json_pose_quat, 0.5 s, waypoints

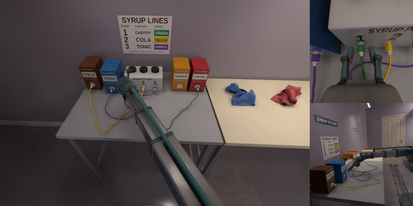R 840 371 892, 74 1 -67, 1 -100 0, 42. Base. Head 2 44. Camera 37 173 1523, 71 3 -70, 4 -100 0
{"arm": {"position": [0.840, 0.371, 0.892], "rotation": [0.004, -0.915, -0.006, -0.403], "gripper": 0.042}, "base": [0.000, 0.000, 0.000], "head": [0.036, 0.773]}

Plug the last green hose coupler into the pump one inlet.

{"arm": {"position": [0.771, 0.371, 0.974], "gripper": 0.070}, "head": [0.037, 0.773]}
